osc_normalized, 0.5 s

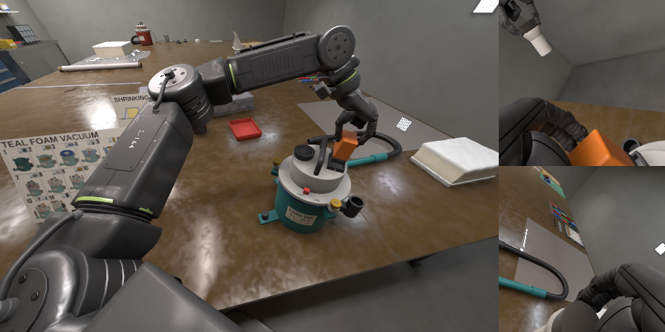R 544 -345 421, 26 5 -96, 94 19 26, 35, tips 11 13 104, 20 61 105, 5 62 105, -9 36 47, -18 35 42. L 543 -21 337, 4 -2 -100, -9 100 -2, 28, tips 13 -17 104, 20 -58 105, 4 -58 105, -9 -36 47, -18 -35 43. Base. Head 28 43. Camera 128 37 568, 65 34 -68, 46 -89 0

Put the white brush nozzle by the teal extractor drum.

[-0.001, -0.002, 0.000, 0.000, 0.000, 0.000, 0.49, 0.000, 0.000, 0.000, 0.000, 0.000, 0.000, 0.000, 0.000, 0.000, 0.000, 0.000, 0.000, 0.000, 0.000, 0.000, -0.012, -0.018, -0.049, 0.054, -0.036, 0.007, 0.68, 0.000, 0.000, 0.000, 0.000, 0.000, 0.000, 0.000, 0.000, 0.000, 0.000, 0.000, 0.000, 0.000, 0.000, 0.000, 0.000, 0.000, 0.000, 0.000, 0.000]
